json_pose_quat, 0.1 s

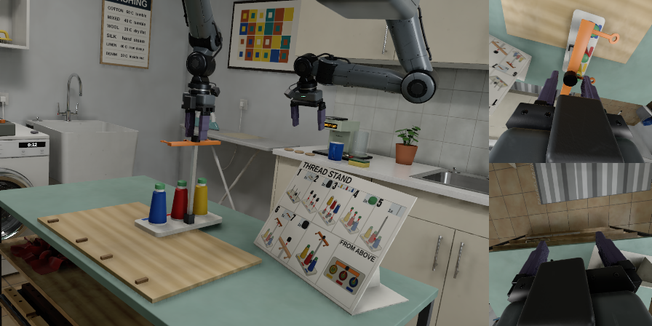R 259 -385 1158, -4 -29 -96, -99 13 0, 94. L 462 -7 1110, -1 -1 -100, 99 -15 0, 46. Base. Camera -309 1013 1280, 49 -85 -19, -85 -52 10
{"right": {"position": [0.259, -0.385, 1.158], "rotation": [0.113, 0.651, -0.744, 0.096], "gripper": 0.094}, "left": {"position": [0.462, -0.007, 1.110], "rotation": [0.001, 0.759, 0.651, -0.005], "gripper": 0.046}, "base": [0.000, 0.000, 0.000]}

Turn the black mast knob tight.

{"right": {"position": [0.260, -0.384, 1.158]}, "left": {"position": [0.459, 0.008, 1.138]}}
